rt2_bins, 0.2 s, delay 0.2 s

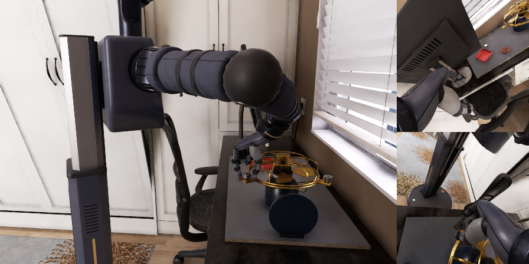R 331 -286 144, 0 0 -100, -44 90 0, 17, tips 15 24 124, 15 69 125, 7 43 70, -10 41 60, -22 40 54. L 410 321 326, 0 0 -100, -87 49 0, 56, tips 15 -11 125, 24 -82 125, 6 -82 125, -10 -40 66, -22 -39 59. Base. Camera -117 -932 454, 41 89 -23, 91 -42 -2

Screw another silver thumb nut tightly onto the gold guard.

0 128 128 128 127 127 205 206 128 128 128 128 128 128 128 128 129 128 128 128 129 128 129 128 128 128 128 128 128 105 128 128 128 128 128 128 128 128 128 128 128 128 128 128 128 128 128 128
